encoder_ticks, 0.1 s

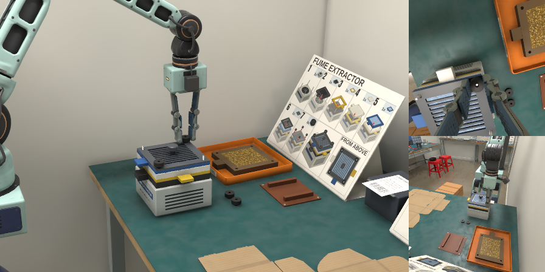R joints -33 33 -28 93 17 59 88, 541 115 154, 0 0 -100, 100 3 0, 24. Torso joints 325. Base. Camera -48 -1367 806, 37 85 -38, 92 -39 1
1676,2420,1732,3103,2245,2716,3048,24,325,0,0,2048

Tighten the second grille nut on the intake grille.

1652,2426,1696,3105,2268,2720,3190,14,325,0,0,2048
